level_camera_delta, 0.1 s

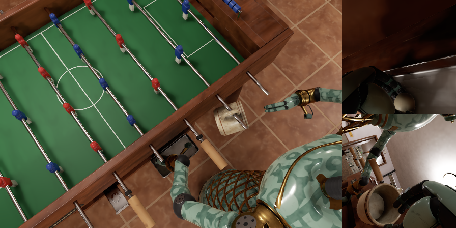R 380 988 339, -85 52 -7, -47 -82 -32, 29, tips 13 18 104, 18 60 105, 4 60 105. L -10 1171 159, 21 98 -5, 95 -21 -21, 29, tips 12 -16 105, 17 -59 106, 3 -58 105. Camera 1771, 0 95 31, 100 0 0

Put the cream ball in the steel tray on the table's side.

R500500500500500500501t501500500i500500500m500500500 L500501500500500500504t500502500i500497500m500497500
